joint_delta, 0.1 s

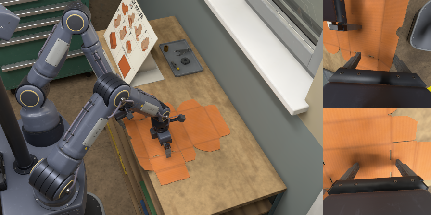R joints -36 63 -23 88 -1 33 26, 514 -15 836, 12 0 -99, -2 -100 0, 110. L joints -17 40 -4 124 -88 21 5, 429 122 870, 34 1 -94, -94 0 -34, 95. Torso joints 540. Base. Camera 123 -951 2210, 25 62 -75, 94 -34 3

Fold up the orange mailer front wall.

R506510504501499487494500 L565492574426748569225499 T498 B500500500
